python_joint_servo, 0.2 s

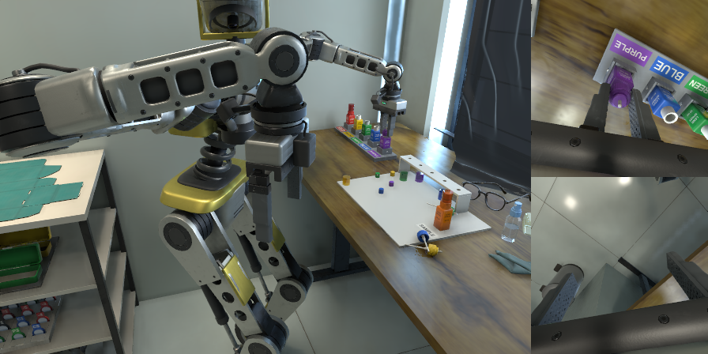R joints 33 101 -15 128 -71 99 -146, 281 -370 287, 0 0 -100, 0 100 0, 110. L joints 93 92 -109 90 -90 74 -133, 332 554 96, 0 0 -100, -76 64 0, 24. Torso joints 387. Base. Camera 451 -810 569, -36 82 -44, 92 38 -3
right.servo_j([0.582, 1.767, -0.263, 2.228, -1.238, 1.724, -2.540])
right.gripper.move(0.110)
left.servo_j([1.625, 1.614, -1.906, 1.566, -1.577, 1.290, -2.316])
left.gripper.move(0.024)
torso.move(0.387)
base.move(0.000, 0.000, 0.000)

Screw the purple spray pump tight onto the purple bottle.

right.servo_j([0.581, 1.768, -0.264, 2.230, -1.239, 1.721, -2.540])
left.servo_j([1.615, 1.614, -1.903, 1.566, -1.576, 1.282, -2.657])
left.gripper.move(0.020)
